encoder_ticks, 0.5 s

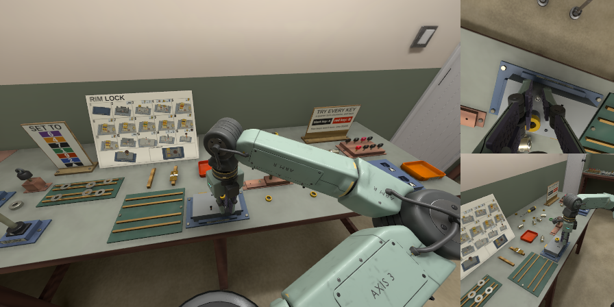R joints 78 99 -69 135 -68 98 41, 536 -49 55, 0 0 -100, -32 95 0, 14. Torso joints 548. Base. Camera 241 -14 490, 78 -13 -61, -16 -99 0
2941,3179,1268,3584,1271,3162,2514,14,548,0,0,2048

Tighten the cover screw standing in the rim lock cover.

2942,3184,1260,3570,1269,3158,1717,14,548,0,0,2048
